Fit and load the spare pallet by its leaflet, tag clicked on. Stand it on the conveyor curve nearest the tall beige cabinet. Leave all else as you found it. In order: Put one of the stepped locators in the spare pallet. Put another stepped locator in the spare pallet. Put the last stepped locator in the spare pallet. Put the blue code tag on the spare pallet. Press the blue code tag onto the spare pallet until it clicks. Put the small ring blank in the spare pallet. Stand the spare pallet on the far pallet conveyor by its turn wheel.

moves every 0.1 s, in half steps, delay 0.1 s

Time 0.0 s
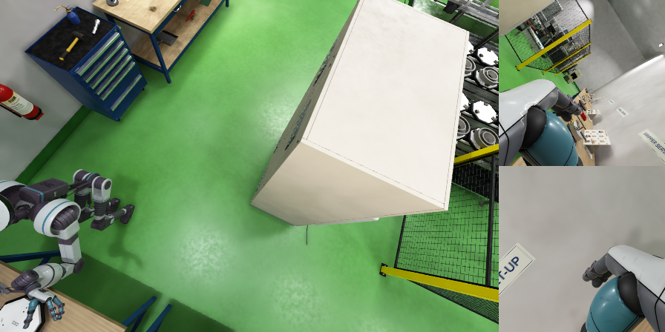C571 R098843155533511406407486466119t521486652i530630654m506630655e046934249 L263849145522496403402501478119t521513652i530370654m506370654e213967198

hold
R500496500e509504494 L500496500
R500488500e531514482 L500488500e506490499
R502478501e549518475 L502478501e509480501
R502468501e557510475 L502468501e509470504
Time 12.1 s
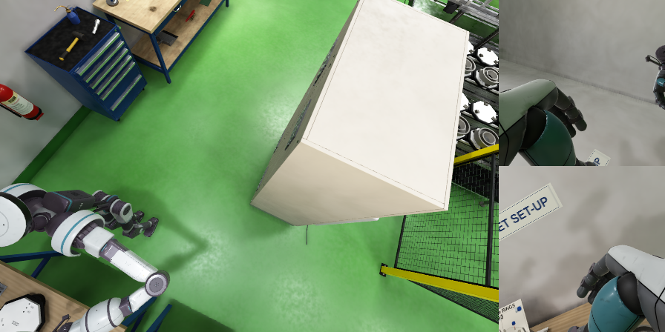C571 R115849159554547430427485433046t522525653i530591655m506592654e132910291 L250818127416528453549576458051t522478653i530407654m506407654e409832189

R481528511503494502500 L488546478517496480500
R482528510503494502500 L488544478518496483500
R481528511506496502500 L490544479518496483500
R481526514505496503500 L492546476518494483500
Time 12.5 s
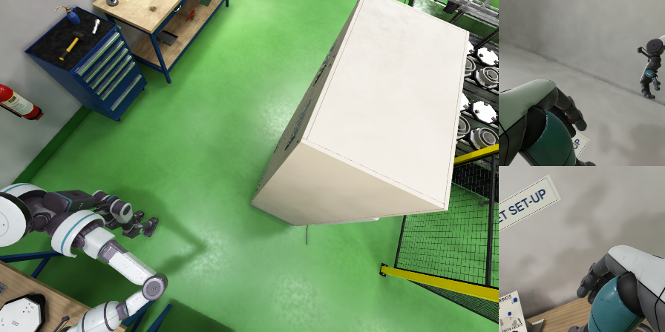C571 R112855162556550434430486430046t522525653i530591655m506592654e131909296 L248828122422544456559574468051t522478653i530407654m506407654e407830185

R481528514503494502500 L493546477518492483500
R480530513503494502500 L495550475517492485500
R480530513506494502500 L495550475519492486500
R480530513505496503500 L496552473519490486500
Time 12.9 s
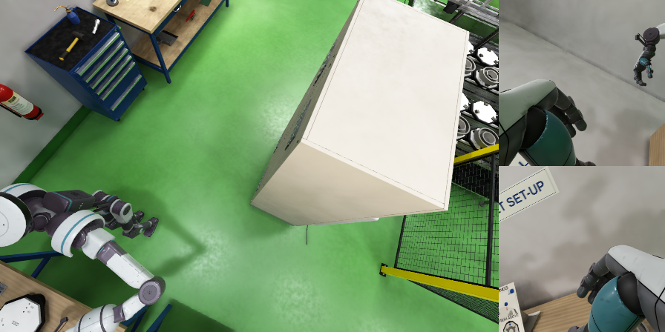C571 R108861164557553437432487428046t522525653i530591655m506592654e130909300 L247837118428556458568570478051t522478653i530407654m506407654e405827182

R481530511505496503500 L498550473519490486500
R480530513505494503500 L502552475519490486500
R480530513505494503500 L502552475518488487500
R480532513505494503500 L500552474518488487500
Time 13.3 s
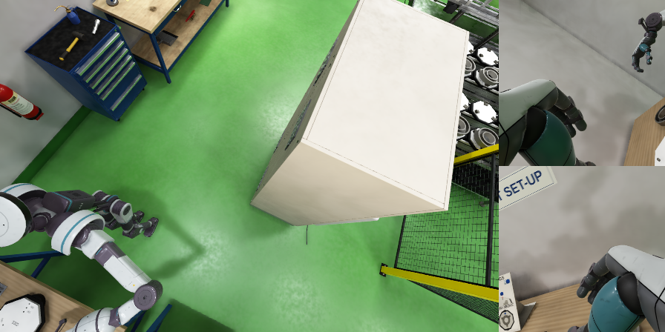C571 R103868168558557442436488424046t522525653i530591655m506592654e129908303 L246850112438569462576565494051t522478653i530407654m506407654e402822178

R478532512504496500500 L503554473519488489500
R477530514503496502500 L506552473519486489500e480438480
R480530513505494503500 L509554475518486487500
R481530514505494503500 L510554473518484487500
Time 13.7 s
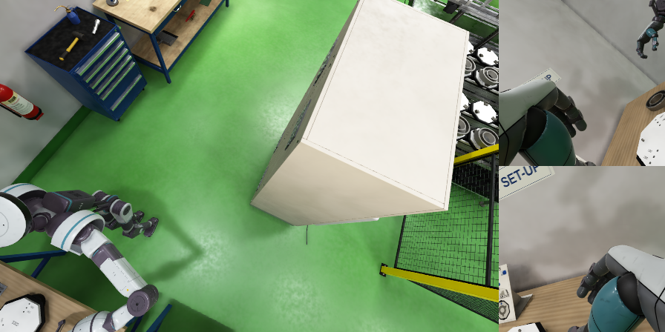C571 R100874170559559445438490422046t522525653i530591655m506592654e129907306 L247860108445577466580560506051t522478653i530407654m506407654e399814174

R480530513505494503500 L511556472518484487500
R481528511505496503500 L511548476514488490500
R487516509 L508534484510492492500
R494510506502498501500 L508522491506494494500
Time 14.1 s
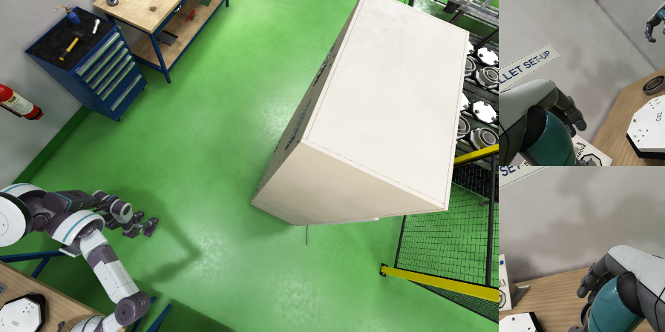C571 R095880173560562450442491419046t522525653i530591655m506592654e128906308 L250871103455584471583552522051t522478653i530407654m506407654e393801170

R495508504502498501500 L506514494503494495500
R495510504 L505516496503496495500
R492510505502498501500 L503516492505496496500e487484491
R493510503 L504518493505496496500e491494492
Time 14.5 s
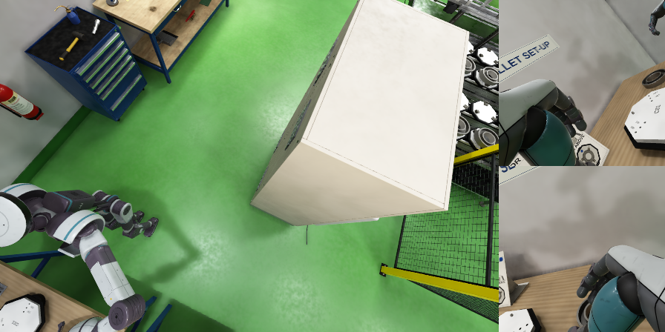C571 R094882174560563451443492419046t522525653i530591655m506592654e128906308 L251875102458587472584548526051t522478653i530407654m506407654e389794168

R493508503502498501500 L504516493505494496500e493494493
R495508504 L504514493504494498500e496500495
R494510506503498499500 L506520494505494496500e495504492
R493510503502498501500 L506518494505496496500
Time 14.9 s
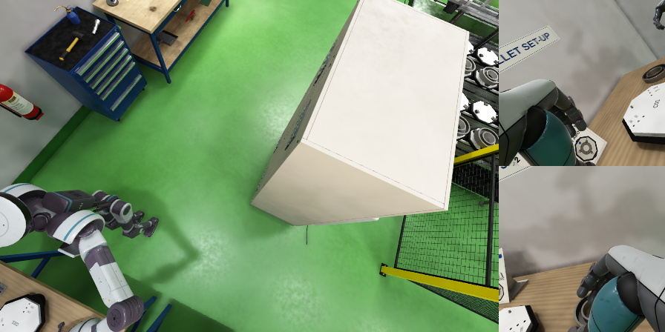C571 R093884175561564452444492418046t522525653i530591655m506592654e128905309 L252878100461588474583546531051t522478653i530407654m506407654e388793167

R493508503502498501500 L504514493505496496500
R492512505 L504518493505496496500e493500493
R492510505502498501500 L504516493504496498500e494504494
R494510506 L506518494505494496500e497504493
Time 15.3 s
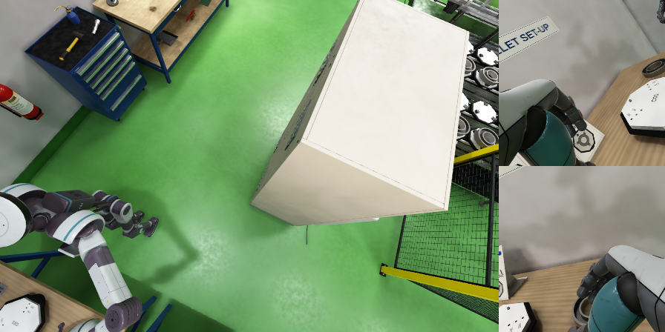C571 R091886176561564454445493417046t522525653i530591655m506592654e127905309 L253882099465590476584542535051t522478653i530407654m506407654e386793166

R491510506503496502500 L510520488506492494500e495500492
R482530513506496502500 L520548487514486490500e490504486
R477536514505494503500 L526560481518482487500e488506485
R474536514505494503500e496498502 L527560480517480485500e484506485
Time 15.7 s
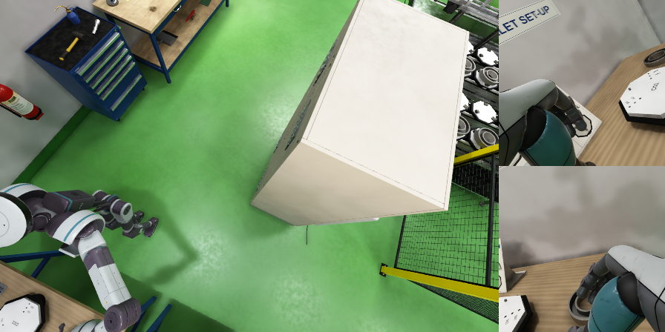C571 R090890178561566457447494415046t522525653i530591655m506592654e126904310 L256888097470593479583537542051t522478653i530407654m506407654e385794164

R469546518507492504500e498490499 L542574475519474481500e488520485
R460558525508490505500e493486500 L559592471524464477500e495546485
R461570527508488505500e492488502 L567606474524462477500e501566487
R466576523509490504500e493496500 L561610480520466480500e495562485
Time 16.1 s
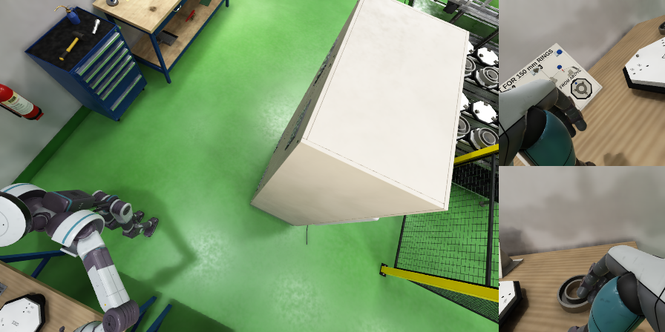C571 R082901183562570465453497412046t522525653i530591655m506592654e125902310 L267906092488599491575515564051t522478653i530407654m506407654e382798161

R473566516507494504500 L548596481512474484500e491552485
R481572511505496503500 L529592488506484490500e493560486
R491566506 L512576496e498564492
R496540502 L504544500499498497500e501542498
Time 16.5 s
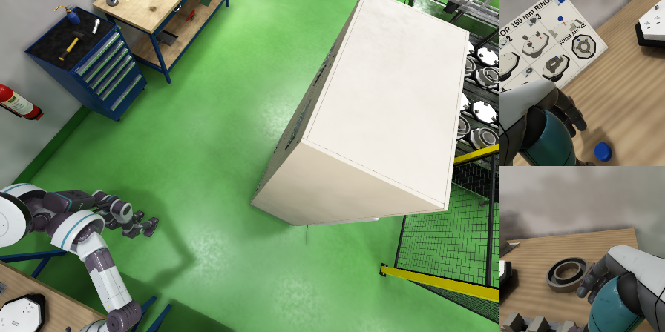C571 R077916186562573471457500410046t522525653i530591655m506592654e125903309 L276926090498600499565502576051t522478653i530407654m506407654e381810157

R500506500501500503500
hold
hold
hold
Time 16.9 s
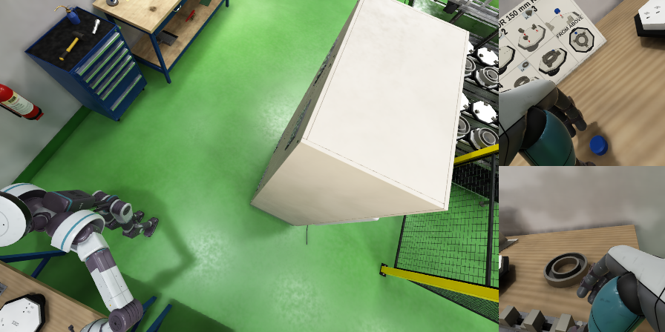C571 R077919187562573471457500410046t522525653i530591655m506592654e126903309 L277930090499600498565502576051t522478653i530407654m506407654e381815157

hold
R498500499 L499498497
L498496496
R498498499
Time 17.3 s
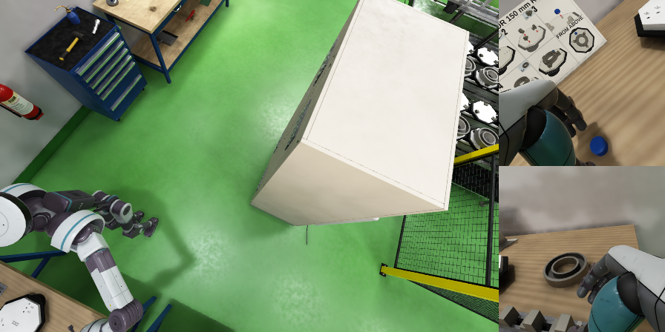C571 R077919187561573471457500410046t522525653i530591655m506592654e126903309 L276929089499600498565502576051t522478653i530407654m506407654e381815157

hold
hold
R515514495i500499500
R528526490t500503500i500495500m500497500
R537538486t500504500i500495500m500496500
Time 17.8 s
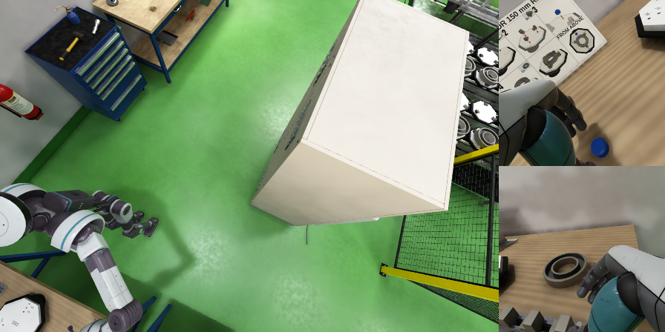C571 R077920186561573471457500410046t522525653i530591655m506592654e126904309 L276929089499600498565502576051t522478653i530407654m506407654e380815157

R537536486i500495500m500496501 L500500500
R532536487498500499500t500503501i500495500m500496501
R524528489t500503500i500495500m500495500
R512516493t500504500i500495500m500494500
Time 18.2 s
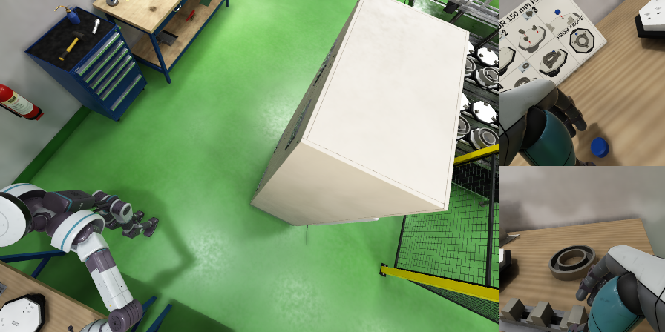C571 R084926184562573471457500410038t522528653i530586655m506588655e131908310 L276929089499600498565502576051t522478653i530407654m506407654e380815157

R504506498t499505500i500494500m500494500
Ri500494500m500495500
Rt499499500i500499500m500494500
Rt500501499i500498499m500499499
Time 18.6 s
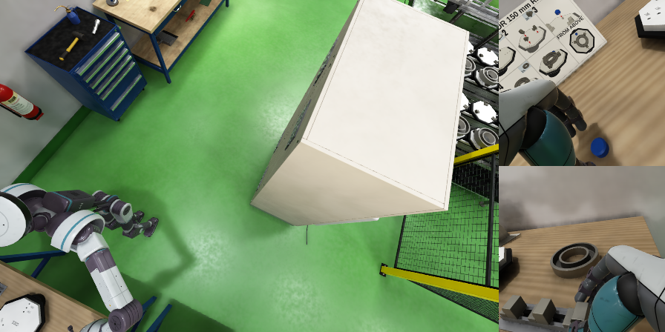C571 R086929183562573470457500410028t522532654i530579655m506580655e132909309 L276929089499600498565502576051t522478653i530407654m506407654e380815157

Rt501512497i500492497m500497498
Rt502523494i500486495m500495497
Rt503529491i500482494m500492497
hold
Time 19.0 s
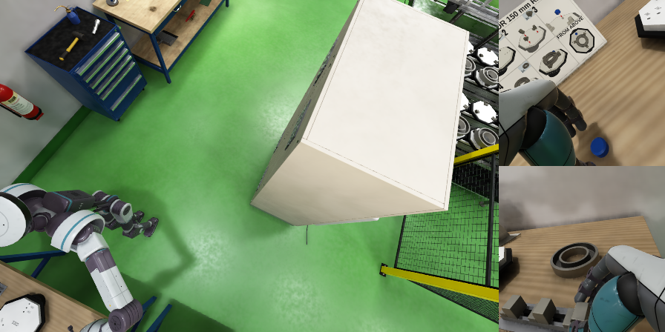C571 R086929183562573471457500410025t522533653i530578654m506579654e132909309 L276929089499600498565502576051t522478653i530407654m506407654e380815157

Rt503527492
Ri499482494
Rm501491497
R502500501
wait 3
R502472501
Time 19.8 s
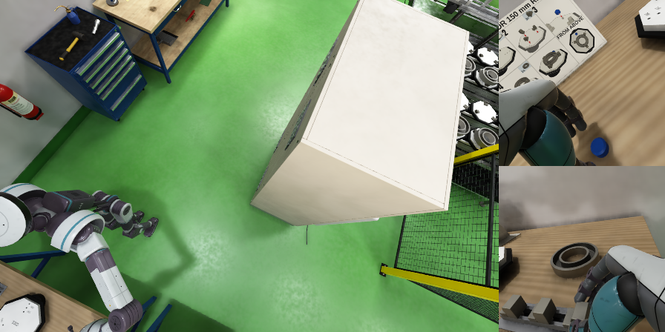C571 R086929183562573470457500410024t522534653i530578654m506579654e132909310 L276929089499600498565502576051t522478653i530407654m506407654e380815157

R503440499
R516406494500508500500
R536398488500518500500
R576424475500532500500e528522527
